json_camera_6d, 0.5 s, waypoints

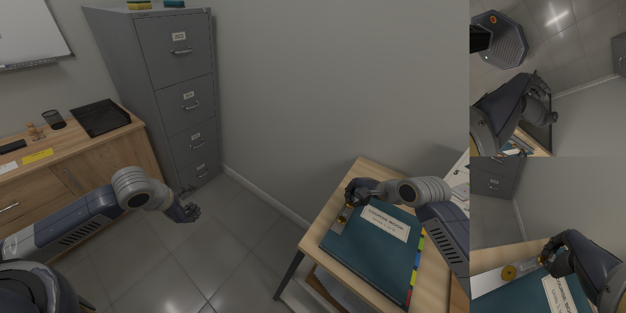R 401 155 645, 0 74 67, -2 -67 74, 5, tips 10 39 122, 24 57 124, 6 60 125, -10 43 56, -22 42 51. L -136 129 599, 49 -18 85, 17 -94 -30, 47, tips 15 -16 124, 21 -78 125, 4 -78 125, -13 -78 122, -28 -80 109. Base. Camera 596, 0 -75 -66
{"right": {"position": [0.401, 0.155, 0.645], "rotation": [-1.000, 0.018, -0.013, -0.022, -0.673, 0.739], "gripper": 0.005, "thumb": [0.010, 0.039, 0.122], "index": [0.024, 0.057, 0.124], "middle": [0.006, 0.060, 0.125], "ring": [-0.010, 0.043, 0.056], "little": [-0.022, 0.042, 0.051]}, "left": {"position": [-0.136, 0.129, 0.599], "rotation": [-0.854, -0.289, 0.432, 0.169, -0.940, -0.296], "gripper": 0.047, "thumb": [0.015, -0.016, 0.124], "index": [0.021, -0.078, 0.125], "middle": [0.004, -0.078, 0.125], "ring": [-0.013, -0.078, 0.122], "little": [-0.028, -0.080, 0.109]}, "base": [0.000, 0.000, 0.000]}

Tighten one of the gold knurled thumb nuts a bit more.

{"right": {"position": [0.401, 0.160, 0.648], "rotation": [-1.000, 0.017, -0.015, -0.023, -0.665, 0.747], "gripper": 0.028, "thumb": [0.017, 0.024, 0.124], "index": [0.023, 0.069, 0.125], "middle": [0.006, 0.067, 0.126], "ring": [-0.010, 0.041, 0.063], "little": [-0.021, 0.039, 0.059]}, "left": {"position": [-0.136, 0.129, 0.599], "rotation": [-0.854, -0.289, 0.432, 0.168, -0.940, -0.295], "gripper": 0.047, "thumb": [0.015, -0.016, 0.124], "index": [0.021, -0.078, 0.125], "middle": [0.004, -0.077, 0.126], "ring": [-0.013, -0.078, 0.122], "little": [-0.028, -0.081, 0.109]}, "base": [0.000, 0.000, 0.000]}
